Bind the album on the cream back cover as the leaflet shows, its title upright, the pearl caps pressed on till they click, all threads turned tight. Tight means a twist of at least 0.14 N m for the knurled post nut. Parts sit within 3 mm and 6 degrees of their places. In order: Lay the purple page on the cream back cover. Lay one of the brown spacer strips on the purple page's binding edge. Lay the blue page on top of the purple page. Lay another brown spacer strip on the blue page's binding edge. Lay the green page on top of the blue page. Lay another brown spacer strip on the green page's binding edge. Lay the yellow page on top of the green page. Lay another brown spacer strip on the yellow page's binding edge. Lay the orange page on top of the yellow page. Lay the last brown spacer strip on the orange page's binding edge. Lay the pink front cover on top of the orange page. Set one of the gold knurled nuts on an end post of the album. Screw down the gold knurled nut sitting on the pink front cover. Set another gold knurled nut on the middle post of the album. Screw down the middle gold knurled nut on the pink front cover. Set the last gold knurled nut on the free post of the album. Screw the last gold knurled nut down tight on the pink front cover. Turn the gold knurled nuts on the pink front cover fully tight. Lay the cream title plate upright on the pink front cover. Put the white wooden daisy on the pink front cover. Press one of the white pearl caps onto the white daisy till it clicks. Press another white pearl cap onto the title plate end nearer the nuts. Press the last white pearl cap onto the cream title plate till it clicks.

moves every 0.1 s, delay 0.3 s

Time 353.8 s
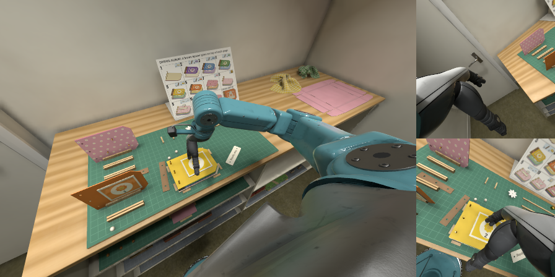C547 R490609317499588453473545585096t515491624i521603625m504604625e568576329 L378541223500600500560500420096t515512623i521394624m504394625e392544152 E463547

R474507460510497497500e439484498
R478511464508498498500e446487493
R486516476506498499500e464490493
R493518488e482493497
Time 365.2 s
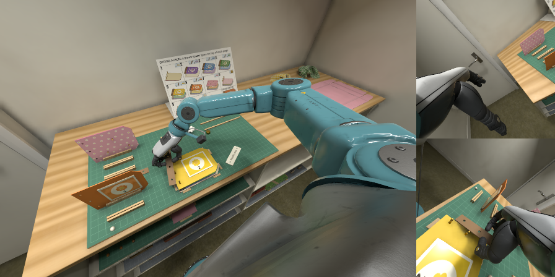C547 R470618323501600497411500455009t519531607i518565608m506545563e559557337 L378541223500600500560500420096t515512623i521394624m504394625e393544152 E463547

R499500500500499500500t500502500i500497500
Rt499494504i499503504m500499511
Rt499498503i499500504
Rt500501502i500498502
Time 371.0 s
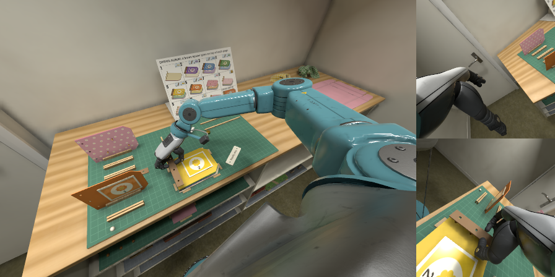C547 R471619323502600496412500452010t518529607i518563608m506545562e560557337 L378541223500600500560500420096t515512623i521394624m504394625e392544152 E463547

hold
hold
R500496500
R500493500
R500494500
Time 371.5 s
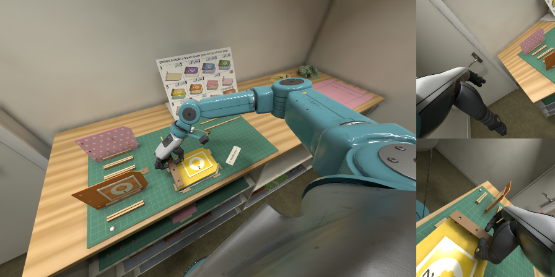C547 R471619323502600496412500452010t518529607i518563608m506545562e560557337 L378541223500600500560500420096t515512623i521394624m504394625e392544152 E463547

hold
hold
hold
hold
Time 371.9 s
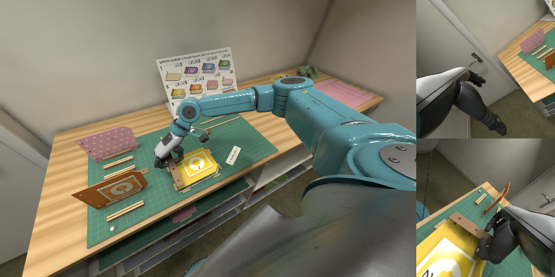C547 R471617323502600496412500452010t518529607i518563608m506545562e560556337 L378541223500600500560500420096t515512623i521394624m504394625e392544152 E463547

R500497500
R500495500
R500496500
hold
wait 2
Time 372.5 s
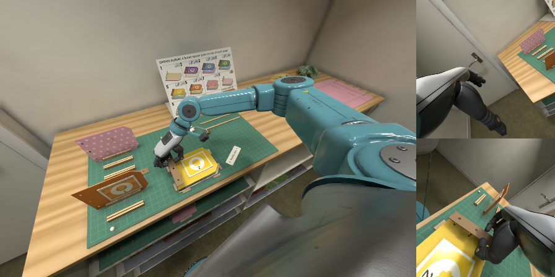C547 R471616323502600496412500452010t518529607i518563608m506545562e560555337 L378541223500600500560500420096t515512623i521394624m504394625e392544152 E463547

hold
R500504501496499497500
R500507501492499494500e487501501
R499509501490499493500
R499508501492499494500
R500505501495499496500
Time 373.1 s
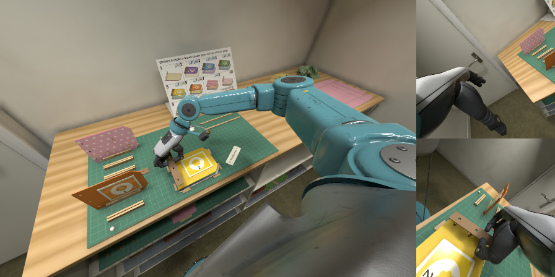C547 R471616323503600496412500452010t518529607i518563608m506545562e559556337 L378541223500600500560500420096t515512623i521394624m504394625e392544152 E463547

hold
R500500500t499505497
hold
hold
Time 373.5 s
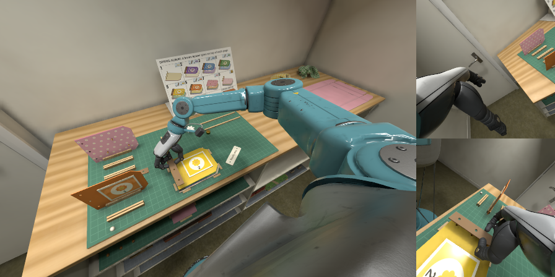C547 R471619323512598483413502450010t518529607i518563608m506545562e554557337 L378541223500600500560500420096t515512623i521394624m504394625e392544152 E463547

hold
R500503500
R499505500
R499507500500501500500
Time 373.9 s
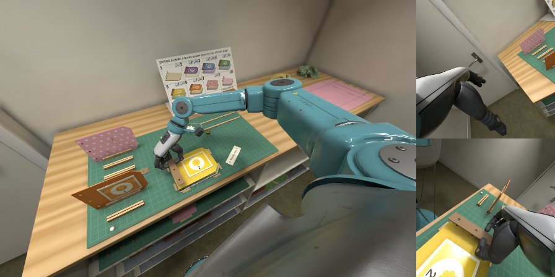C547 R471619323513598483414502450010t517529607i518563609m506545562e554557337 L378541223500600500560500420096t515512623i521394624m504394625e392544152 E463547

R500508500
R501511500
R500512500
hold
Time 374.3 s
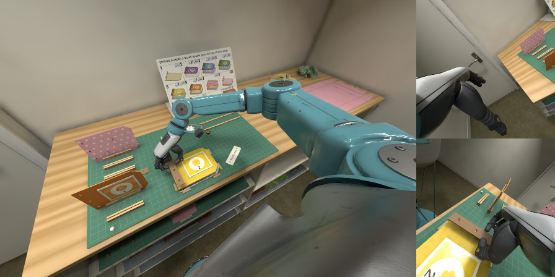C547 R471621323512598483413502450010t517529607i518563608m506545562e553558337 L378541223500600500560500420096t515512623i521394624m504394625e392544152 E463547

R500502500
hold
hold
hold
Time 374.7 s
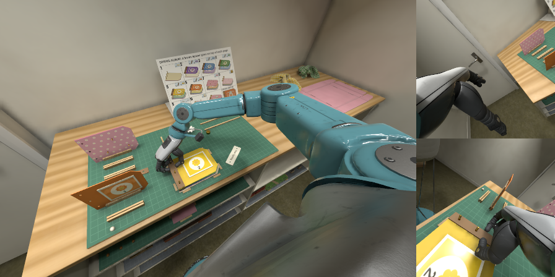C547 R471625323512598483413502451010t517529607i518563609m506545562e553560337 L378541223500600500560500420096t515512623i521394624m504394625e392544152 E463547

hold
Rt500502499i500497499
Rt500499500i500499500
Ri500501500
Rt500498500i500502500
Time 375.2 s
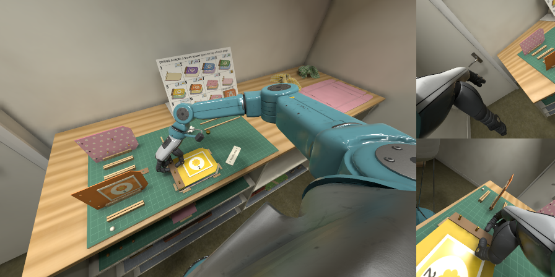C547 R471625323512598483413502451010t517529607i518563609m506545562e553560337 L378541223500600500560500420096t515512623i521394624m504394625e392544152 E463547

Rt500498500i500504500m500500501
Rt500499500m500499506
Ri500501499m500500507
Rm500500506
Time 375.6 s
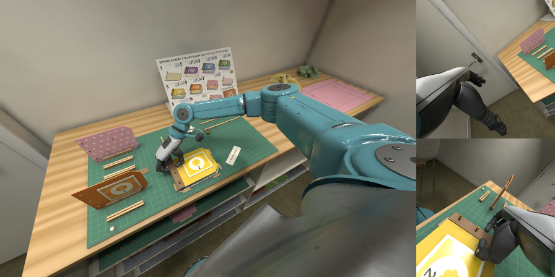C547 R471625323512598483413502451012t517528607i518564609m506545562e553560337 L378541223500600500560500420096t515512623i521394624m504394625e392544152 E463547

R500499500m500500506
R500497500
R500492500
R500486500m500500501
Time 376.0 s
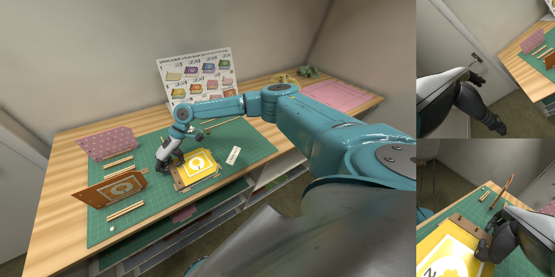C547 R471625323512598483413502451014t517527607i518567608m506544569e553560337 L378541223500600500560500420096t515512623i521394624m504394625e392544152 E463547

R499482500m500500501
R499480500
R500484500
R500492500
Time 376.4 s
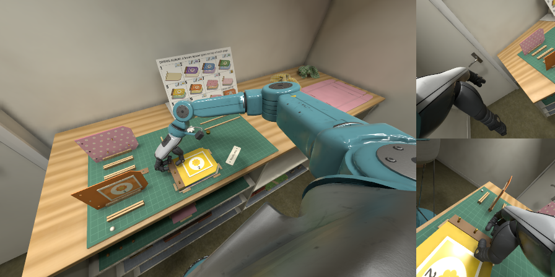C547 R471621323512598483413502451013t517527607i518567608m506544573e554559337 L378541223500600500560500420096t515512623i521394624m504394625e392544152 E463547

hold
hold
hold
hold
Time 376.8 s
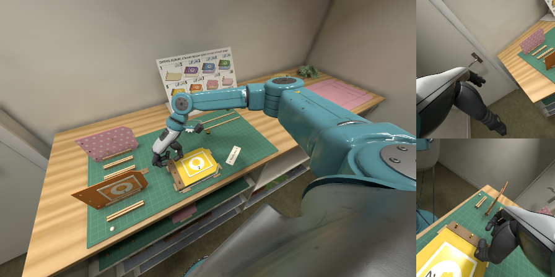C547 R471615323512598483413502451013t517527607i518567608m506544574e554556338 L378541223500600500560500420096t515512623i521394624m504394625e392544152 E463547

hold
Re501509498
Re502518495
R500500500e502521494
Re501520494
Re500520493
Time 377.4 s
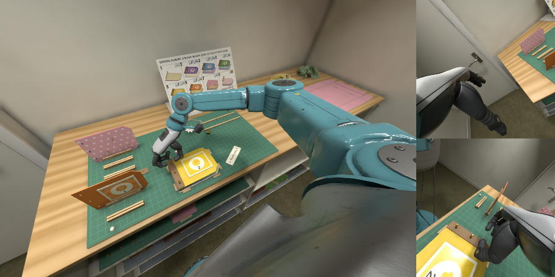C547 R471615323512598483413502451013t517527607i518567608m506544574e554558337 L378541223500600500560500420096t515512623i521394624m504394625e392544152 E463547

hold
Re500507498
hold
hold
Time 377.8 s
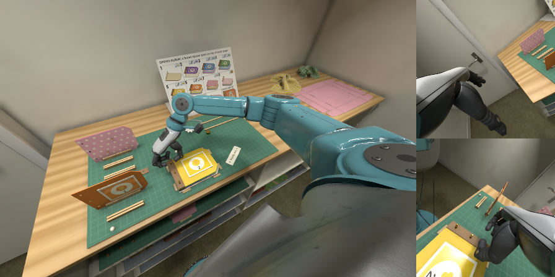C547 R471615323512598483413502451013t517527607i518567608m506544574e555567335 L378541223500600500560500420096t515512623i521394624m504394625e392544152 E463547

hold
hold
Rt500499502i499502504m500500502
Rt501492511i499511513m499502516
Rt501479517i501526517m498516537
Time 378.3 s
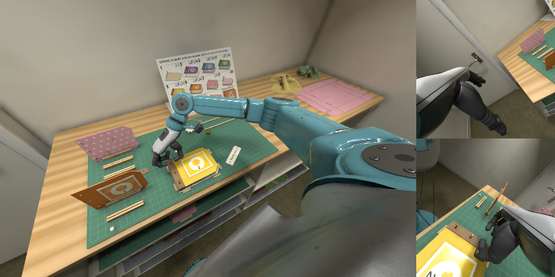C547 R471615323512598483413502451013t517527607i518567608m506544574e555568334 L378541223500600500560500420096t515512623i521394624m504394625e392544152 E463547

Rt499468513i502533510m498548545
Rt497470505i504522503m499557532
Rm500538511
Ri502504499m500520500
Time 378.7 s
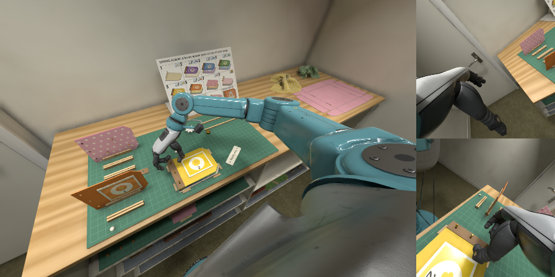C547 R471615323512598483413502451043t518512622i517588625m505552604e555568334 L378541223500600500560500420096t515512623i521394624m504394625e392544152 E463547

Rm500509499
hold
hold
hold
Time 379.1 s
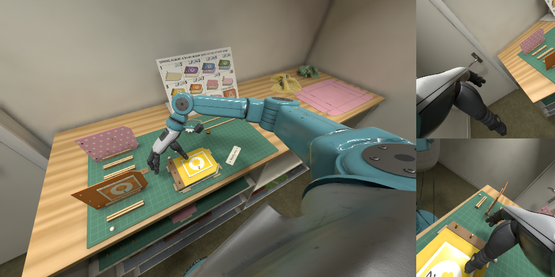C547 R471615323512598483413502451096t515488623i521604625m504603625e555568334 L378541223500600500560500420096t515512623i521394624m504394625e392544152 E463547

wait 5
R499498499497505501500t500508501i500496501m500495500
R497496498493511503500t500514501i500490501m500489500
R496495498491514503500t500515501i501489501m500487501
R496496498490514503500t500513500i501492499m500487500
R496496497490514503500t500513500i500492499m500488500
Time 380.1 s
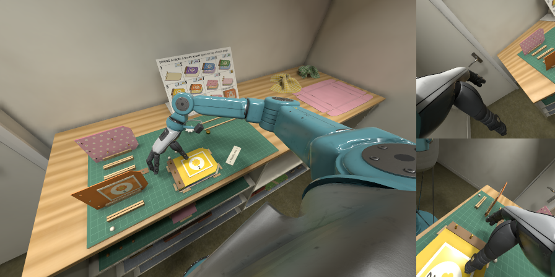C547 R471615322511598481412501453096t515490624i521603625m504605625e555568334 L378541223500600500560500420096t515512623i521394624m504394625e392544152 E463547

R497496497490515504500t500514500i500490500m500488500
R497497497491515504500t500513500i500488500m500488500
R497497497491514503500t500510500i500489500m500488500
R497497497490514503500t500509500i500489500m500488500
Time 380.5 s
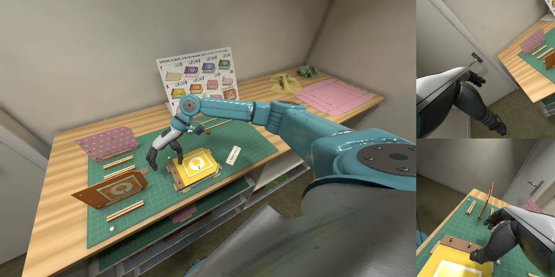C547 R469613321502594466404492473066t515508624i521590625m504588625e560570333 L378541223500600500560500420096t515512623i521394624m504394625e392544152 E463547

R497498497490514503500t500509500i500487500m500488500
R497498497491514504500t500509500i500487500m500489500
R497498497491514504500t500502499i500497499m500498499
R497498496490514503500t501514496i500490497m500495498
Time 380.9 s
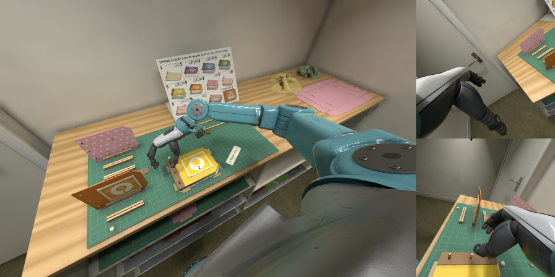C547 R467611319489588454401485496037t515522624i521575626m504573625e566573331 L378541223500600500560500420096t515512623i521394624m504394625e392544152 E463547

R497498496490514503500t500503500i500496500m500497500
R497498497491515503500t500506499i500495499m500498500e512498496
R497498497491515503500t501516494i499489496m500494498
R497498496491514503500t500498500i500501500m500501500
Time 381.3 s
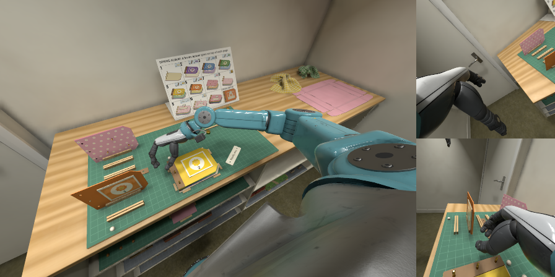C547 R465610317474580446404481519018t516531623i521564625m504564624e572574329 L378541223500600500560500420096t515512623i521394624m504394625e392544152 E463547

R498499495490514503500t500504499i500497500m500498500
R498498496490514504500t499490504i500506503m500502502
R497498496491514504500t500500501i500501500m500499500
R496498495491514503500t499493502i500504501m500501501
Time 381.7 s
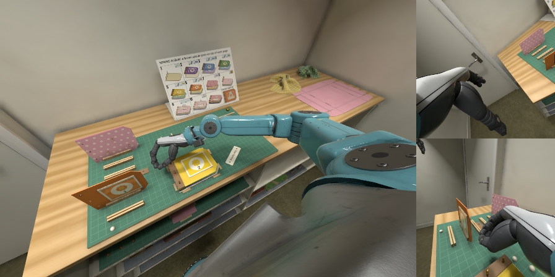C547 R463609316459571443411481541000t516542621i521555623m504559623e576575327 L378542223500600500560500420096t515512623i521394624m504394625e392544152 E463547

R496497494490514503500
R496497494490514503500
R496498495490515503500
R496498495491515504500
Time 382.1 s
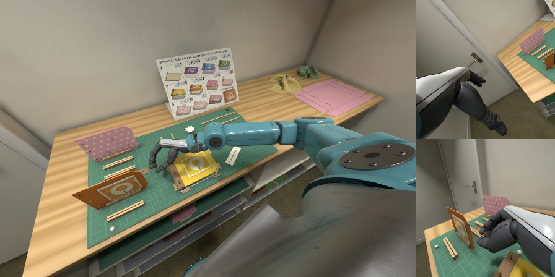C547 R461608314444561444422484561008t515537623i521559624m504560625e579579323 L378542223500600500560500420096t515512623i521394624m504394625e392544152 E463547

R496497495491514504500
R495496494491514503500
R495497494492513502500
R497498497495508502500
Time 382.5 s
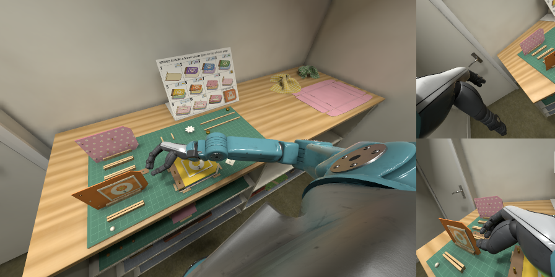C547 R459606312430550450438491578013t515532624i521561625m504561625e580592312 L378542223500600500560500420096t515512623i521394624m504394625e392544152 E463547

R499500499
hold
hold
hold
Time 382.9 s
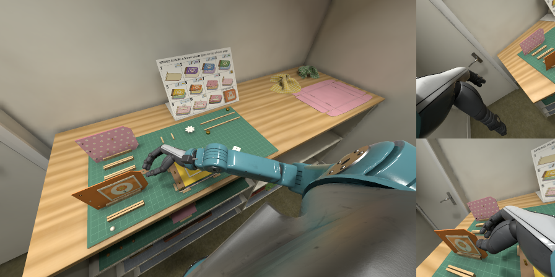C547 R457604310420542457452498588014t515532624i521561625m504561625e577603300 L378542223500600500560500420096t515512623i521394624m504394625e392544152 E463547

R495503496e495503500
R490506494501500500500e490507497
R488506494e488508494
R489505494e489506494
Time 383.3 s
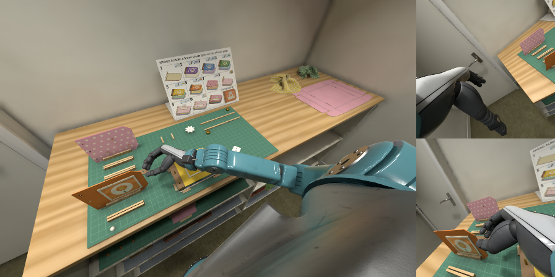C547 R457605310420542457452498588014t515532624i521561625m504561625e577603299 L378542223500600500560500420096t515512623i521394624m504394625e392544152 E463547

R491505494e491505495
R492505496
R495503498
hold
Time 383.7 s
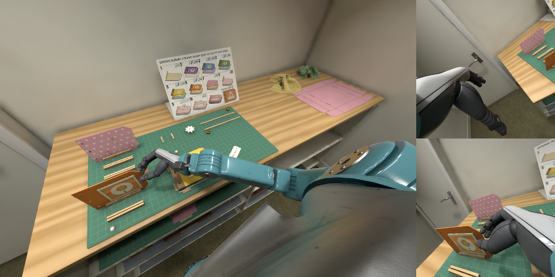C547 R452607307420542458452497588014t515532624i521561625m504561625e573605298 L378541223500600500560500420096t515512623i521394624m504394625e392544152 E463547

hold
hold
Rt500505500i500496500m500495500
hold
Rt500505500i500495500m500494500
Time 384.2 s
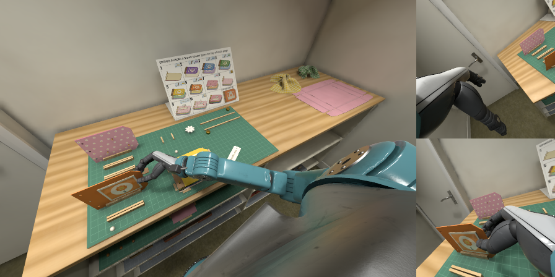C547 R450608306420542458452497588014t515532624i521561625m504561625e571607296 L378541223500600500560500420096t515512623i521394624m504394625e392544152 E463547

Rt500504500i500495500m500494500
Rt500504500i500495500m500494500
Rt500504500i500495500m500499499
R501494500t500501500i500499500m500498499
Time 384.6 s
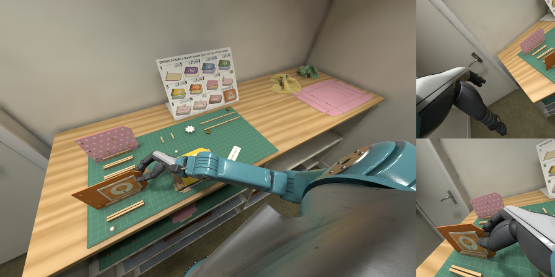C547 R450608306420542458452497588003t515537624i521556625m504555626e571607296 L378541223500600500560500420096t515512623i521394624m504394625e392544152 E463547

R503484501t502513495i499492496m500494497
R512476506499500500500t504526488i499483492m501489495
R527476515497500499500t505533482i498478488m501486492
R539481522496500497500
